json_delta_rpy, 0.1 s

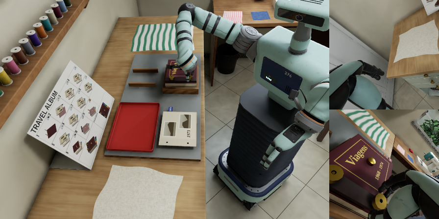R 346 -319 1016, 0 0 -100, -81 -59 0, 36, tips 13 15 105, 21 63 105, 5 64 105. L 498 260 1205, 0 0 -100, -100 0 0, 81, tips 13 10 103, 18 -89 104, 3 -90 105. Base. Camera 903 391 1798, -32 -58 -75, -82 56 -8

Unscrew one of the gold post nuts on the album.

{"right": {"position": {"x": -0.4, "y": -0.1, "z": 0.0}, "rotation": {"roll": 0.0, "pitch": 0.1, "yaw": -12.1}, "grip": 0.43, "middle": {"middle_x": 1.0, "middle_y": -1.2, "middle_z": 0.1}}}
